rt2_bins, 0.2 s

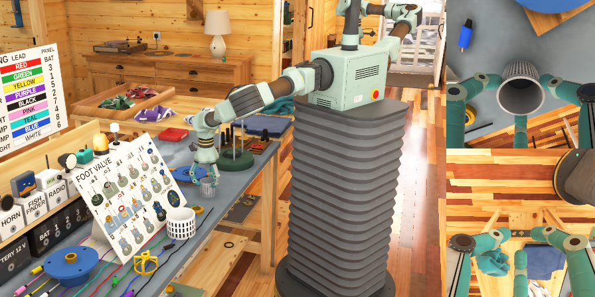R 372 -499 1171, 0 0 -100, 0 100 0, 30, tips 0 -23 146, 20 12 147, -20 12 147. L 213 559 835, 0 0 -100, 53 -85 0, 54, tips 0 35 146, 30 -18 146, -30 -17 146. Base. Camera -1099 1510 1601, 73 -58 -36, -62 -78 -1

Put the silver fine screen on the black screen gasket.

0 128 128 128 128 128 128 201 128 128 128 128 128 128 128 128 128 128 128 134 128 128 128 186 128 127 128 127 129 127 129 129 127 128 128 128
